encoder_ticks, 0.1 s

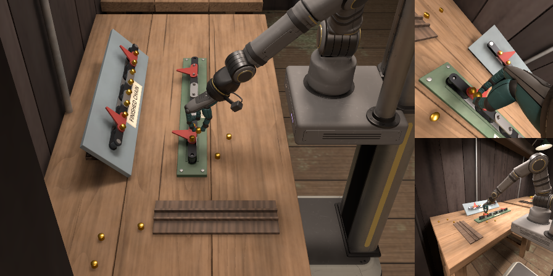R joints -87 29 -60 122 18 11 22, 446 201 83, 0 0 -100, 100 1 0, 4, tips 13 26 104, 13 49 106, 5 37 55. Torso joints 580. Base. Camera 425 1235 984, 0 -74 -67, -100 0 0
1054,2382,1370,3441,2247,2172,2296,4,13,26,104,13,49,106,5,37,55,580,0,0,2048

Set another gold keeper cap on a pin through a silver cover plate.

1221,2291,1443,3498,2211,2108,2191,0,14,34,102,14,41,104,5,37,55,580,0,0,2048
